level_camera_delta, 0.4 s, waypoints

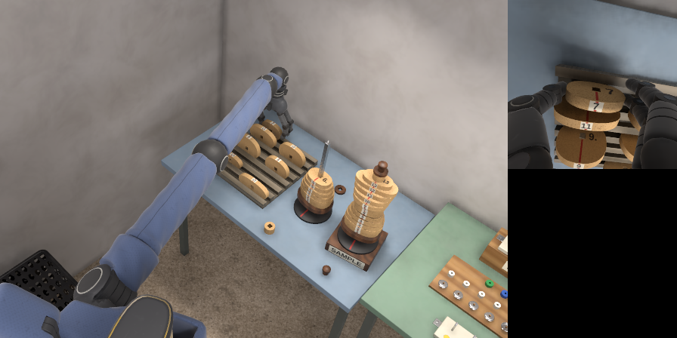R 182 1573 1723, 0 100 0, 80 1 -59, 98, tips 0 -54 178, 15 68 178, -15 65 179. Base. Camera 1645, 5 73 68, 100 -7 0

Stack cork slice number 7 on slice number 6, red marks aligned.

R500414500500500500485t500516499i500500500m500479500 B500500500
